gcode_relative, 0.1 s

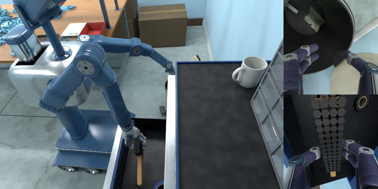R 445 -270 601, 27 -22 -94, 96 12 25, 27, tips 0 -21 145, 12 22 146, -12 23 146. L 677 483 385, 44 17 -88, 48 79 39, 55, tips 0 37 146, 12 -36 147, -12 -36 147. Camera 612 -705 1510, -16 66 -74, 99 12 -10

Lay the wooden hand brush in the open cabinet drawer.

T1 G91 G1 X1.0 Y0.3 Z-18.2 A-0.1 B0.8 C0.5 S12.0
T2 G91 G1 X0.0 Y0.0 Z0.0 A0.0 B0.0 C0.0 S55.8
